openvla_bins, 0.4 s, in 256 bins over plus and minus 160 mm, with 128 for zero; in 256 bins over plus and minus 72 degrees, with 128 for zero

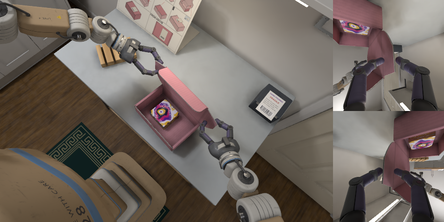R 157 42 699, -17 -63 75, -98 15 -10, 26, tips 0 -22 146, 0 21 146. L -34 -167 766, 80 44 40, 32 -89 33, 25, tips 0 25 145, 0 -17 145. Base. Camera 1670, 4 -34 -94

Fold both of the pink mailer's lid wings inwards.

128 128 128 128 128 128 53 128 128 128 128 128 128 128 128 128 128 128 128 52 128 131 130 128 115 132 128 128 128
